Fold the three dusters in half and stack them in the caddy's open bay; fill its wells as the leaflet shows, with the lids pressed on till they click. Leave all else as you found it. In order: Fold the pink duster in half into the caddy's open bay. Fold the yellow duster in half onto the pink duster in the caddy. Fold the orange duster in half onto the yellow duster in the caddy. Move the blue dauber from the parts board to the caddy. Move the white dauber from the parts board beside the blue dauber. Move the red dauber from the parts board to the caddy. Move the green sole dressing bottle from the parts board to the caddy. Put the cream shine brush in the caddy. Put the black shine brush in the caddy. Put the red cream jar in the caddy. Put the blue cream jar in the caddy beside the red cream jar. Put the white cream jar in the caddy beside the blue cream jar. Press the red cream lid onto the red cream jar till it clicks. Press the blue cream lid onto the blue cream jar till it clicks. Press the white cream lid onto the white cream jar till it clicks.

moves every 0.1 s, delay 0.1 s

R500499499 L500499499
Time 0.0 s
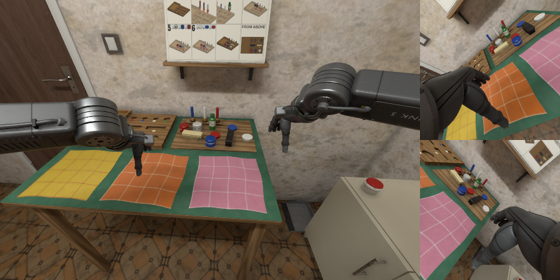C536 R553570348500600500496500600080t513490603i518589604m503590605r489590602l476588586e614527276 L458581339500600500504500400080t513510603i518411604m503410605r489410602l476412586e394526275 E497536

E502490
E505466
E509438
E512419
E512422
E508445
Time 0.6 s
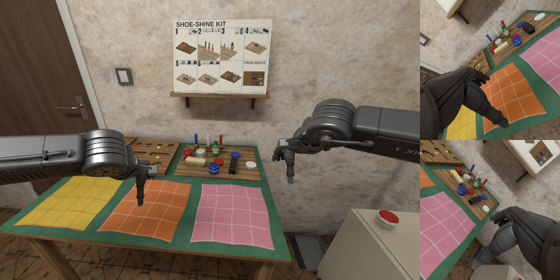C523 R557575344500600500499500600080t513490603i518589604m503590605r489590602l476588586e615532270 L461586339500600500501500400080t513510603i518411604m503410605r489410602l476412586e396531277 E499523

hold
hold
hold
hold
hold
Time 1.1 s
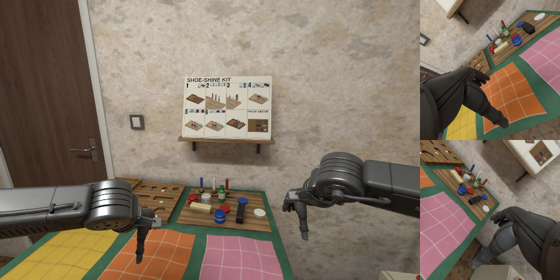C514 R560578343500600500501500600080t513490603i518589604m503590605r489590602l476588586e616535268 L463589339500600500499500400080t513510603i518411604m503410605r489410602l476412586e397535279 E500514

hold
E502502
E515518
E538548
E566583
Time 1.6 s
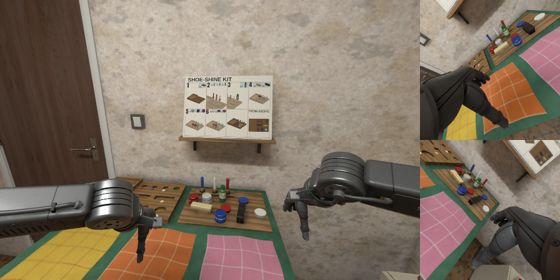C516 R563577341500600500504500600080t513490603i518589604m503590605r489590602l476588586e617534265 L466588340500600500496500400080t513510603i518411604m503410605r489410602l476412586e398534282 E501516

E589612
E600625
E597621
E578598
E550562
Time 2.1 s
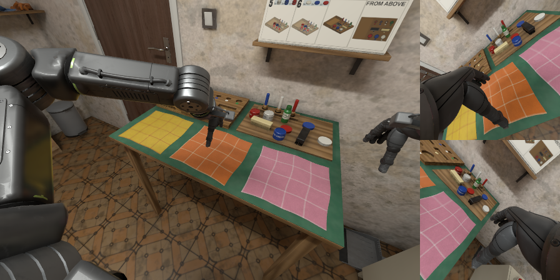C545 R603566312500600500543500590080t513490603i518589604m503590605r489590602l476588586e622524220 L514577349500600500457500410080t513510603i518411604m503410605r489410602l476412586e428523322 E524545

hold
hold
hold
hold
hold
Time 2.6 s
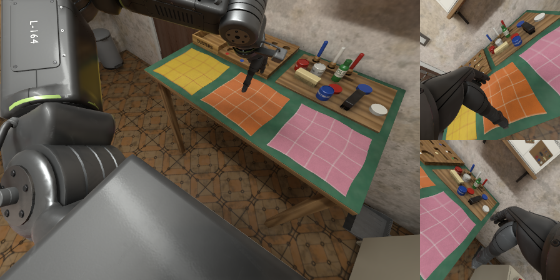C557 R616563296500600500558500581080t513490603i518589604m503590605r489590602l476588586e619520202 L534574348500600500442500419080t513510603i518411604m503410605r489410602l476412586e445519337 E534557

hold
B501500499
B508499493
B521497483
B534494472
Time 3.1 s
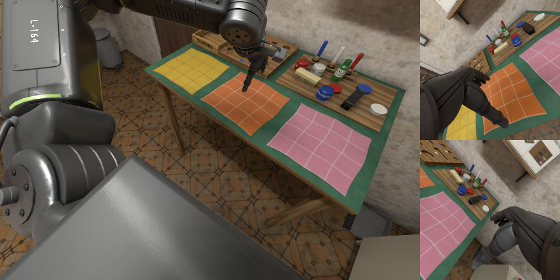C557 R616562296500600500558500581080t513490603i518589604m503590605r489590602l476588586e620520203 L535573348500600500442500419080t513510603i518411604m503410605r489410602l476412586e446519337 E534557

B542493466
B542493466
B535494471
B522496482
hold
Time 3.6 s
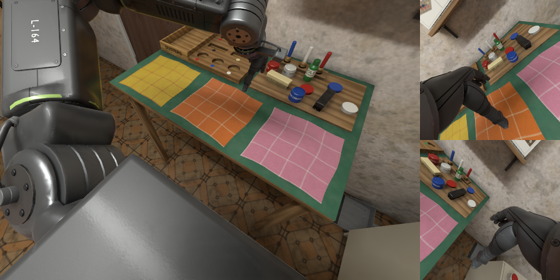C557 R615563296499600499558501581080t513490603i518589604m503590605r489590602l476588586e618520201 L534574347499600499442499419080t513510603i518411604m503410605r489410602l476412586e445519336 E534557

hold
hold
hold
hold
hold
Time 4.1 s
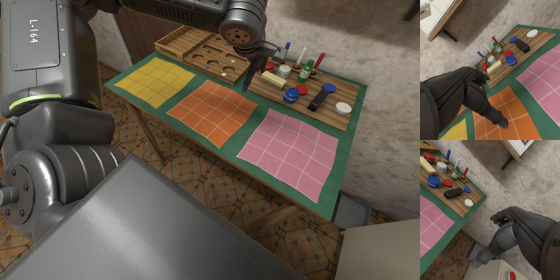C557 R616562296500600500558500581080t513490603i518589604m503590605r489590602l476588586e619520203 L535573348500600500442500419080t513510603i518411604m503410605r489410602l476412586e446519337 E534557

hold
hold
hold
hold
hold
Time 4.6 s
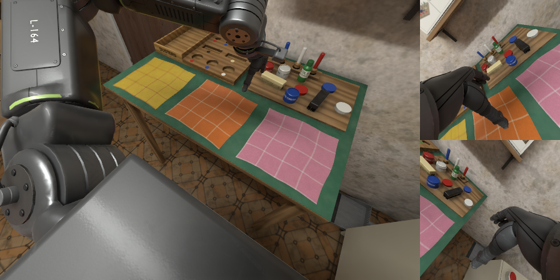C557 R616563296500600500558500581080t513490603i518589604m503590605r489590602l476588586e619520202 L535573348500600500442500419080t513510603i518411604m503410605r489410602l476412586e446519337 E534557

hold
R495501500501500503500
R487503502501500508500
R476506505502500515500
R464508508503501523500e501502507
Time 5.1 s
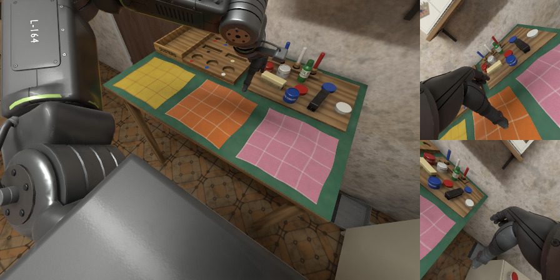C557 R614563296497600500558501581080t513490603i518589604m503590605r489590602l476588586e619520202 L535573348500600500442500419080t513510603i518411604m503410605r489410602l476412586e445519337 E534557

R453509511504503531500e501502509
R443506513504505539500e501503510
R435501514504507547500e502506512
R429493516502511554500e503508512
R428483518500515561500e503509515
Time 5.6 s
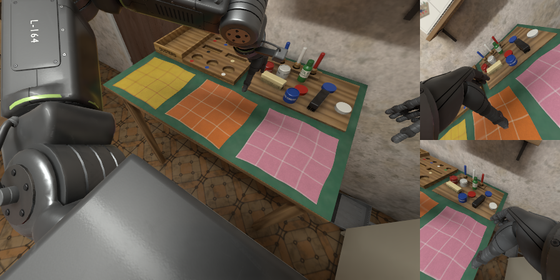C557 R590566302448585508555527579080t513490603i518589604m503590605r489590602l476588586e620522207 L535573348500600500442500419080t513510603i518411604m503410605r489410602l476412586e445519337 E534557

R432473522497520567500e503511516
R441464526493525572500e503512517
R455458530487530576500e503514517
R472457534481534579500e503515517
R490462538475537581500e503517517
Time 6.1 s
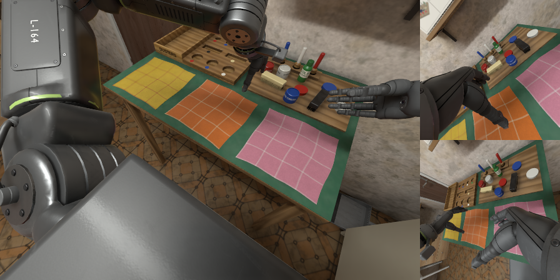C557 R565553313406517529532571563080t513490603i518589604m503590605r489590602l476588586e621525212 L535574348500600500442500419080t513510603i518411604m503410605r489410602l476412586e445519337 E534557

R507474540469540582500e502517517
R519491540463541581500e502518517
R527511535458542579500
R527530527453541577500e501516515
R522546515449539574500e500514514
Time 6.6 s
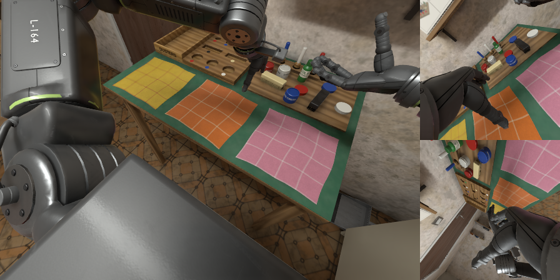C557 R571543332474456586448582526080t513490603i518589604m503590605r489590602l476588586e622533220 L535574348500600500442500419080t513510603i518411604m503410605r489410602l476412586e445519337 E534557

R513557502447537570500e499513514
R500562488446534564500e499510512
R488561475445532558500e498508512
R477556464446529552500e498504510
R470548456448526546500e497502510
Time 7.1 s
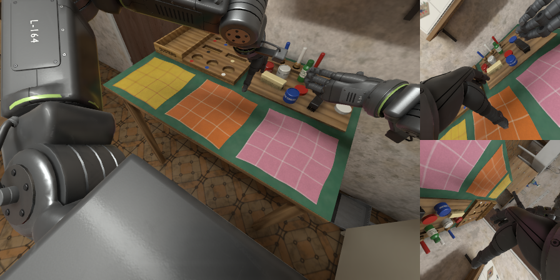C557 R576566332531527591407527524080t513490603i518589604m503590605r489590602l476588586e622537224 L535574348500600500442500419080t513510603i518411604m503410605r489410602l476412586e445519337 E534557

R466538452451523539500e498500508
R466529451455520532500
R468520453460516526500
R472513457466513521500
R477507464472510516500
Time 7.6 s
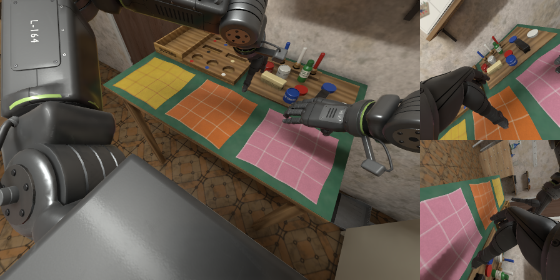C557 R562585310517593534414498551080t513490603i518589604m503590605r489590602l476588586e621537227 L535574348500600500442500419080t513510603i518411604m503410605r489410602l476412586e446519337 E534557

R483504472479507511500
R488502482486504506500
R494500491493502503500
hold
R499499499
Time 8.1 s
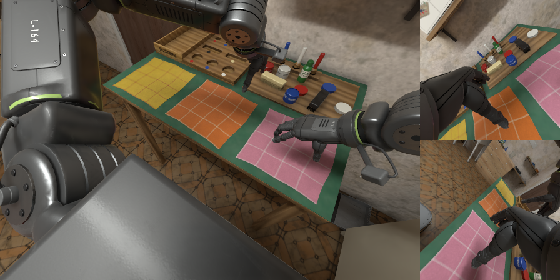C557 R555587300506599509419500558080t513490603i518589604m503590605r489590602l476588586e621537228 L535574348500600500442500419080t513510603i518411604m503410605r489410602l476412586e446519337 E534557

hold
hold
hold
hold
hold
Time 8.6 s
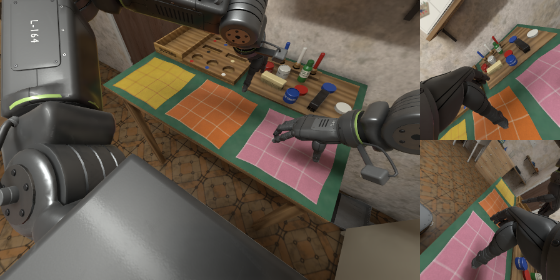C557 R555587300506599508419500558080t513490603i518589604m503590605r489590602l476588586e621537228 L535574348500600500442500419080t513510603i518411604m503410605r489410602l476412586e446519337 E534557

R500499498
hold
hold
hold
R499500499t500502501i500498501m500498500r500498500l500499501 L503501498501504500500t500498501i500502501m500502500r500502500l500501501
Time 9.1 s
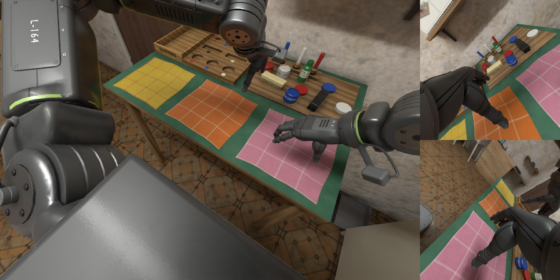C557 R555587300506599509419500558080t513490603i518589604m503590605r489590602l476588586e621537228 L535574348500600500442500419080t513510603i518411604m503410605r489410602l476412586e446519337 E534557

R499501499t500505501i500495501m500495500r500495500l500497502 L508503497501508500500t500496501i500505501m500505500r500505500l500503502
R500503499t500504501 L514506495502514500500t500496501r500505500
R500504499t500505500i500495500m500495500r500495500l500497502 L518509494503518500500t500495500i500505500m500505500r500505500l500503502
R500504499t500504500i500496500m500495500r500495500l500497502 L520510493503520500500t500496500i500503500m500501500r500505500l500504502
R500504499t500511502i500495501m500497500l500497502 L521511493503521500500t500488502i500505501m500503500
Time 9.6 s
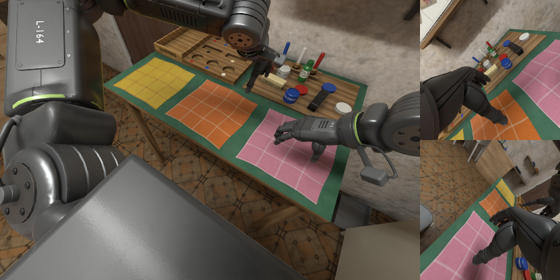C557 R555588300506599509419500558075t513495604i518583605m503584605r490584602l476584588e621538228 L539576347500600502429501429075t513505604i518417605m503416605r490416602l476416588e448521338 E534557

R500504498t500502500i500499500r500498500l500499501 L521510493503521500500t500498500i500501500r500502500l500501500
R500505498m500499500l500499500 L521511493503521500500t500492501i500504501l500501500
R499505498 L521511492503521500500t500485500i500508501m500504500e514505504
R499504499 L521510493503521500500t500503499i500499499m500501500e515503503
R499504499 L520510493504521500500i500497499
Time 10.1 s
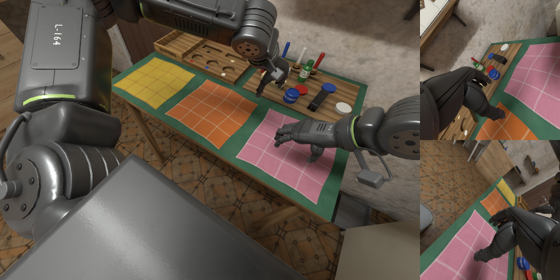C557 R555590300506599509419500558069t513499605i518581605m503581605r490581602l477580590e621539228 L547580344500600506413503451061t513495605i518423606m503419605r490419602l476419589e453523340 E534557

R500504499 L520510494504521500500
R500504499 L521510493503521500500
R500504499 L521511493503521500500
R500504499 L521510493503522500500
R499505498 L520511493503522500500
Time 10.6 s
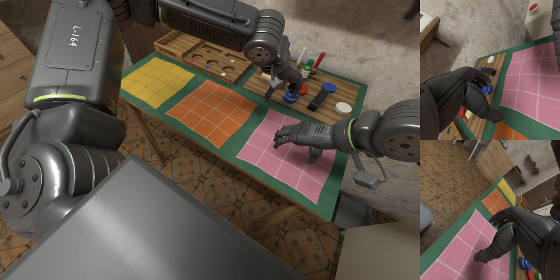C557 R555592300506599509419500558070t513498604i518581605m503581605r490581602l477579590e621540228 L556585342502599511402504480069t513501604i518420605m503419605r490419602l476419589e460525341 E534557

R499504498 L520510493503521500500
R499504498 L520510493503521500500
R500504499 L521510493503521500500
R500505499 L521511493503521500500e523513502
R500505499 L521510493504521500500
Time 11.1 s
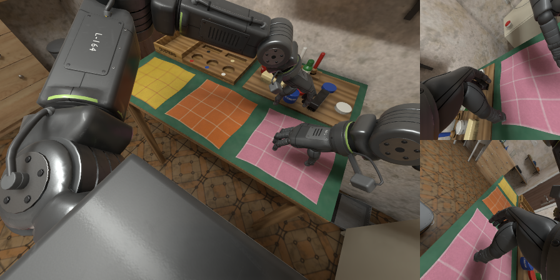C557 R555594299506599509419500558070t513498604i518581605m503581605r490581602l477579590e621541228 L566590339506599514401504515069t513502604i518420605m503419605r490419602l476419589e469531342 E534557

R499505499 L520511493504521500500
R499504499 L519511493503521500500
R499505499 L519511494503522500500
R499505499 L517512494503522500500
R499508499 L515515495503520500500
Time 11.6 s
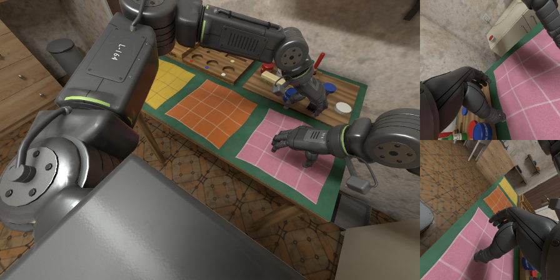C557 R555596299506599509419500558070t513498604i518581605m503581605r490581602l477579590e621542228 L575595336510598516410502544069t513502604i518420605m503419605r490419602l476419589e479540342 E534557

R499520499 L514526494503514500500
R499534498 L512536494502508500500e520524497
R500538499 L509538496e516522497
R500532499 L505531497e512515497
R499519499 L502519498e506510498
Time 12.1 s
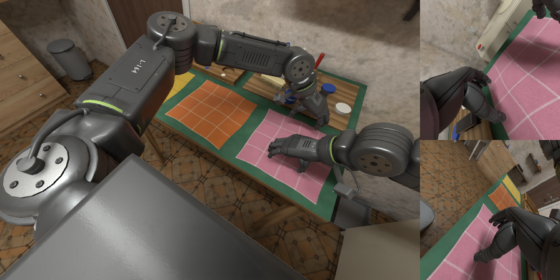C557 R555606299506599508419500558070t513498604i518581605m503581605r490581602l477579590e621547229 L580606334512598517419500558069t513502604i518420605m503419605r490419602l476419589e485548341 E534557

L500508499
R499502499 L499502499
R499500499
hold
hold
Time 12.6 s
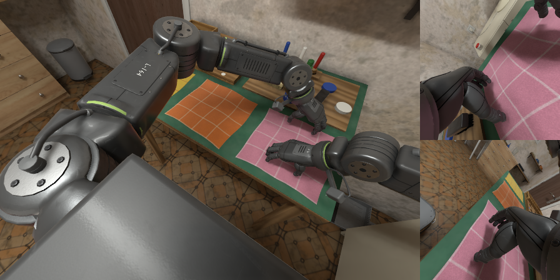C557 R555610299506599509419500558070t513498604i518581605m503581605r490581602l477579590e621549230 L581610334512598517419500558069t513502604i518420605m503419605r490419602l476419589e486549341 E534557

hold
hold
L498498499
hold
hold
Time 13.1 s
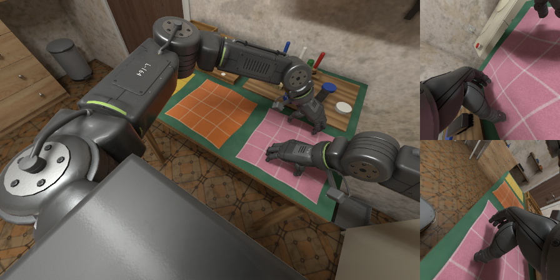C557 R555610299506599509419500558070t513498604i518581605m503581605r490581602l477579590e621549230 L581610334512598517419500558069t513502604i518420605m503419605r490419602l476419589e486549341 E534557

L499499499
hold
hold
R499500499 L499500499
R499501499 L499501499
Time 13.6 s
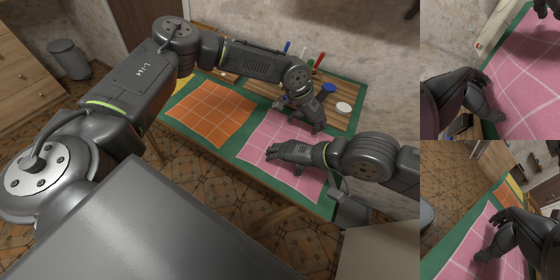C557 R555610299506599509419500558070t513498604i518581605m503581605r490581602l477579590e621549230 L580610334512598517419500558069t513502604i518420605m503419605r490419602l476419589e486549341 E534557

R499502500 L500502499
R499503500 L500503500
R499503500 L500503500
R500503499 L499503500
R500503499 L499503500
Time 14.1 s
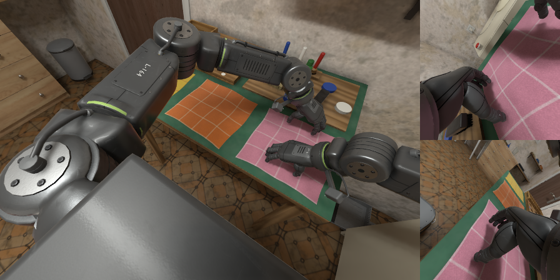C557 R555611299506599509419500558070t513498604i518581605m503581605r490581602l477579590e621550230 L581611334512598517419500558069t513502604i518420605m503419605r490419602l476419589e486550341 E534557

R500503500 L499503500
R499503500 L500503500
R499503500 L500503500
R499503499 L500503500
R500503499 L499503500
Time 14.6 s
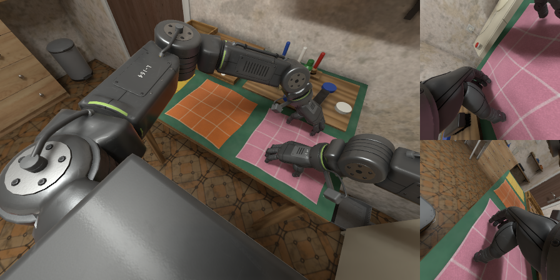C557 R555613299506599509419500558070t513498604i518581605m503581605r490581602l477579590e621551230 L581613334512598517419500558069t513502604i518420605m503419605r490419602l476419589e486551341 E534557

hold
hold
R499500500
hold
hold
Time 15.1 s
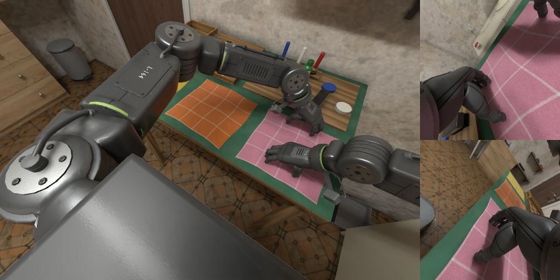C557 R555614299506599509419500558070t513498604i518581605m503581605r490581602l477579590e621551230 L581614335512598517419500558069t513502604i518420605m503419605r490419602l476419589e486551341 E534557

hold
L500500499
R499500499
R499501499 L500502499
R499503499 L500502500
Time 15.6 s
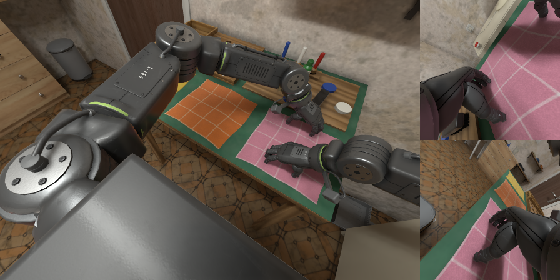C557 R555614299506599509419500558070t513498604i518581605m503581605r490581602l477579590e621551230 L581614335512598517419500558069t513502604i518420605m503419605r490419602l476419589e486551341 E534557

L499503500
R500503500 L499503500
R500503500
L500503500
hold
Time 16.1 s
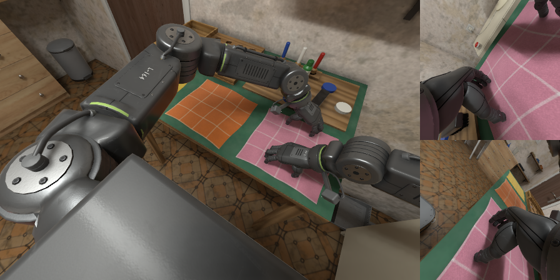C557 R555614300506599509419499558070t513498604i517581605m503581605r490581602l477579590e621552230 L581614335513598517419500558070t513502604i517419605m503419605r490419602l476419589e487552341 E534557

hold
hold
Rt499500500
R500502500
hold
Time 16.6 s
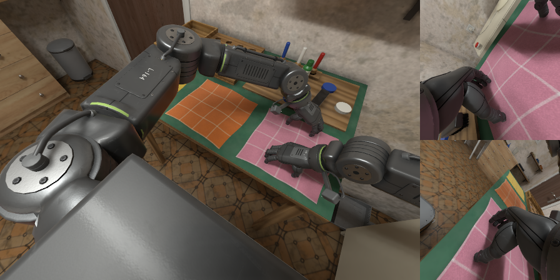C557 R556614300506599509419499558070t513498604i517581605m503581605r490581602l477579590e621552230 L581614335513598517419501558070t513502604i518420605m503419605r490419602l476419589e487553341 E534557

Ri501500500
hold
Rt499500501
hold
hold
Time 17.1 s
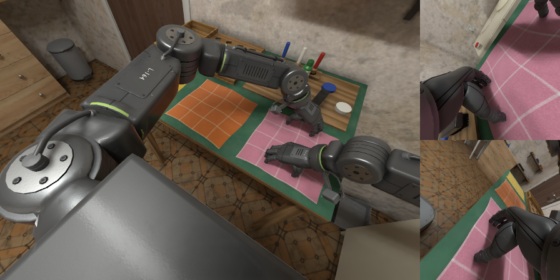C557 R556614300506599509419499559070t513498604i518581605m503581605r490581602l477579590e621552230 L581614335513598517419501559070t513502604i518420605m503419605r490419602l476419589e487553341 E534557

Rt500503500i500494500m500495500r500495500l500494501 Lt500493500i500506500m500505500r500505500l501513503
Rt500502499
Rm500495500r500495500 Lm500505500r500505500l500512502
R500502499t500504500i500493501m500495500r500495500l499498499 Lt500493501i500508501m500505500r500505500l500507500
Rt500506500i500492501m500495500r500495500l499500499 Lt500493501m500505500r500505500l500505500
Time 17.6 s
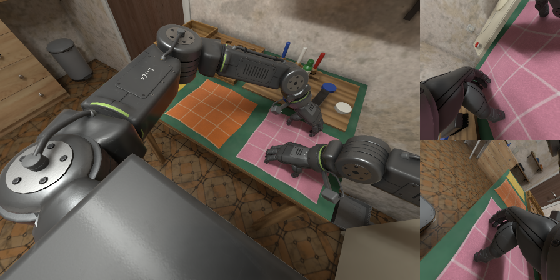C557 R555614300506599509419500559067t513498604i518580605m503577605r490576602l478570593e621552231 L582614335513598517419501558063t513498604i518420605m503424605r490424602l477432592e487552341 E534557

R500502499t500506500m500495500r500495500 Lm500505500r500505500l500506500
Rt500506500i500498500m500495500r500495500l500498499 Lt500495500i500503501m500505500r500505500l500506500
Rt500506500m500495500r500495500l500496500 Lm500505500r500505500l500505500
Rt500507500m500495500r500495500l500496500 Li500502500m500505500r500505500l500505500
R500503499m500495500r500495500l500495500 Lt500495500i500501500m500505500r500505500l500505500
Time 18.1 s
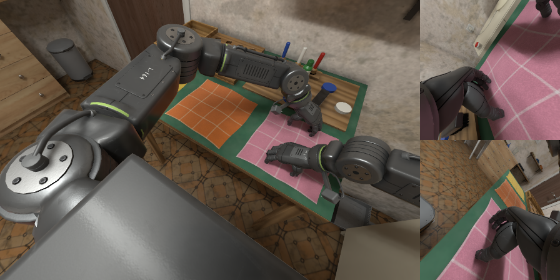C557 R555614300506599509419499559060t512503604i518580605m503571605r490568602l477567592e621552230 L582614335513598517419501558056t513495605i518420605m504432605r490432602l477440592e487552341 E534557

Rt500507501m500495500r500495500l500495500 L499502500t500495500m500505500r500505500l500505500
R500502499t500507501r500495500l500495500 Lt500494500m500505500r500505500l500505500
Rm500499500r500495500l500495500 Lm500505500r500505500l500505500
Rt501505500r500495500l500495500 L500503499t500494500m500505500r500505500l500505500
Rm500502500r500495500l500495500 Lt500494500m500505500r500505500l500505500
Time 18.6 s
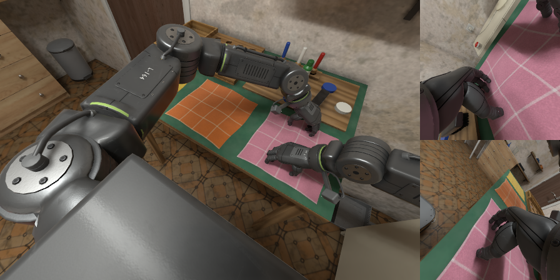C557 R556614300506599509419500559056t512505605i517579605m503568605r490562602l477561592e621552231 L581614335512598517419500558051t513493604i518419605m504439605r490438602l477447592e487552341 E534557

Rr500495500l500495500 Lm500505500r500505500l500505500
Rt501505500r500495500l500495500 Lt500494500m500505500r500505500l500505500
Rt501506500r500495500l500495500 L500502499m500505500r500505500l500505500
Rr500495500l500495500 Lt500493500m500505500r500505500l500505500
Rr500495500l500495500 Lm500505500r500505500l500505500
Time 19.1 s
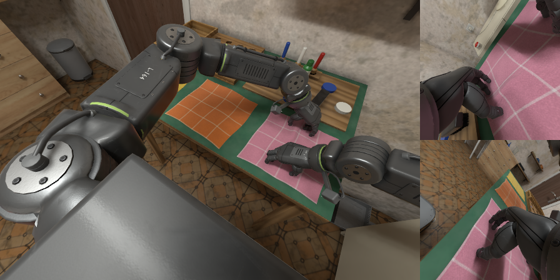C557 R556614300506599509419500559056t512506604i517579605m503569605r490554602l477553592e621552231 L581614335512598517419500558046t512492605i518420605m504446605r490446602l476455592e487552341 E534557

Rt501517499i500489501m500496499r500515500l500517500 L500503500t500493500m500505500r500505500
Rt503533493i500480500m500491498r500516500 Lt500493500m500505500r500505500
Rt505545485i500472498m500487497r500514500l501516499 Lt500492500m500505500r500505500l501501500
Rt505538484i500471496m500486497r500500499l501501499 L500502499t500497500m500505500r500505500
Rt503521489i500473494m500487498r500492500l501493500 L500503499m500505500r500505500
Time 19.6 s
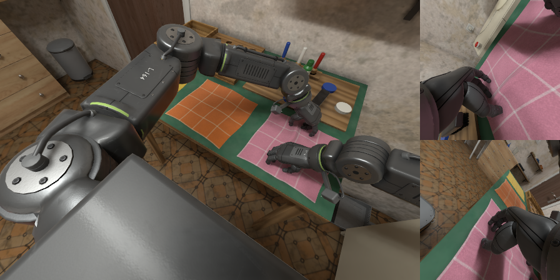C557 R555614300506599509419499558010t515540597i517567605m503559603r490566602l477568592e621552230 L582614335512598517419500558039t513489605i518420605m504454606r490454602l477460592e487552341 E534557

Rt501508497i500478494m500488498r500488500l500489500 Lm500506500r500505500
Rt496475514i500505502m500504503r500499500l500499500 Lm500506500r500505500
R500502499t496479513i500506502m500502503r500497500l500497500 L500502499t501486498i500507501m500502498r500488500l499491501
Rt496482511m500501503r500494500l500495500 Lt502469492i500516500m500506495l500485500
Rt499496503m500498501r500495500l500495500 Lt504456483i500525499m501509493r500488500
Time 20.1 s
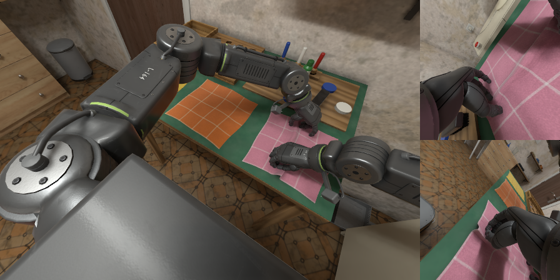C557 R555614300506599509419499559004t514537601i517554604m503553604r490559602l477561592e621552230 L581614335512598517419500558035t513489605i518421605m503460606r489458603l477459592e487552341 E534557

Rt499498502m500496500r500494500l500495500 L499503500t504463482i500527497m501510494r500497500l501493499
Rt499498502m500496501r500494500l500494500 Lt503474486i500524496m502511495r500503500l500501500
Rt500499502 Lt500486493i500519495r500507500l500506500
Rm500495500r500494500l500494500 Lt499493498i500517496r500507500l500507500
Rt500501501m500494499r500494499l500494500 Lt499493497i500518495r500506500l500506500
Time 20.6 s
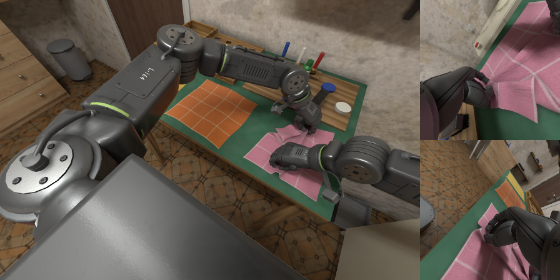C557 R555614300506599509419499558002t513537604i517556604m503548606r490548603l477550592e621552231 L582614335513598517419501558000t519448592i517439604m504469601r489451603l477450592e487553341 E534557

R500503500t500502501m500493499r500494500l500494500 L498503501t499492496r500504499l500504500
R500502500t500503500m500494500r500494500l501494500 Li500517495m500501500r500503499l500503500
Rm500495500r500495500l501494500
Rt500508497i500496500m501496498r500502500l500499500 Lt499493495i500518495r500502500
Rt503524488i500488497m501492495l500503499 Ll500501500
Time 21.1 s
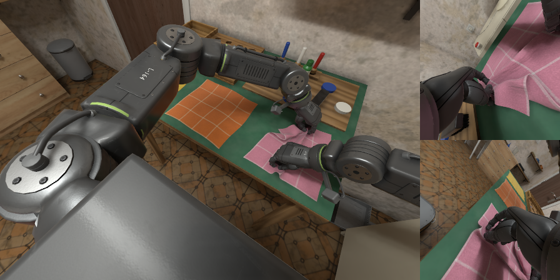C557 R555614300506599509419500558000t513539605i517558605m503542606r489540602l477542592e621552231 L582614335513598517419501558000t518446593i518439604m505472599r489457602l477455592e487553341 E534557

Rt505537477i499480494m501488493
Rt505533476i499479492m501489493r500501500
Rt505526480m501493496l500501500
R499500500500500500500t505523482 L499500500500500500500
hold
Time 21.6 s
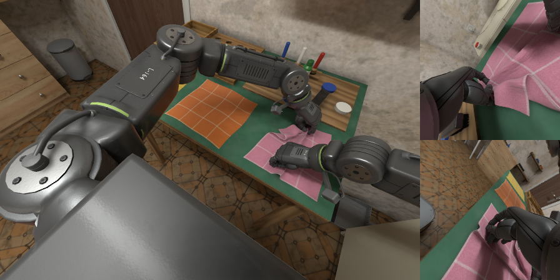C557 R555614300506599509419499558000t512555598i517557605m504532600r489543603l477545591e621552231 L582614335513598517419501558000t518446593i518439604m505472599r489458602l477456592e487553341 E534557

Rm500498499
Li499518495
hold
Rt506521484i500480493m500499500r500501500l500500501 Lt499494496i499517495m500499500r500499500l500499500
Rt503503497i500491498m499512504r499510502l498509502 Lt497508505i500508499m498485506r499489502l497490502
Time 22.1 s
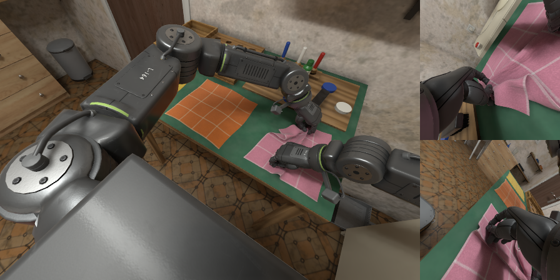C557 R555614300505599509419499558000t512555598i517556605m504532600r489543602l477545591e621552230 L581614335513598517419501558000t518446593i517439604m505472599r489458602l477456592e487552341 E534557

Rt500473508i500511502m499534507r499524502l498522502 Lt496533513i500491502m498462509r499476503l496476502
Rt499447507i500523501m499544505r499533500l500532498 Lt495552512i500481501m498451505r499467501l500467498
R499501500t499451506i500526500m499535503r501525499l502526496 Lt497553507i500478500m501459500r501475499l501476497
Rt500460500i500527498m500517499l502515496 L500501499t499536499i501478498m502472496l502487496
Rt501468496i500512498m500510498r501508498l501506497 Lt500520497i501485497m501490498r501491498l502493497
